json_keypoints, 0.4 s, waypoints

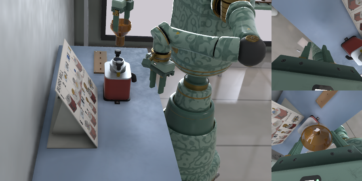R 404 -45 1082, 0 -1 -100, -70 -71 1, 89. L 376 318 985, 0 0 -100, 31 -95 0, 37. Base. Camera 878 1327 1677, -32 -78 -54, -94 33 8
{"right": {"points": [404.1, -44.3, 1201.9, 442.2, -6.7, 1081.5, 365.6, -83.9, 1082.3]}, "left": {"points": [375.8, 318.2, 1104.6, 384.3, 291.3, 984.5, 366.8, 345.5, 984.6]}, "base": [0.0, 0.0, 0.000]}

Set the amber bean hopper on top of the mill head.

{"right": {"points": [428.2, 17.8, 1177.2, 465.9, 55.7, 1057.2, 391.0, -20.6, 1057.2]}, "left": {"points": [375.9, 318.4, 1104.5, 384.4, 291.3, 984.5, 366.8, 345.5, 984.5]}}
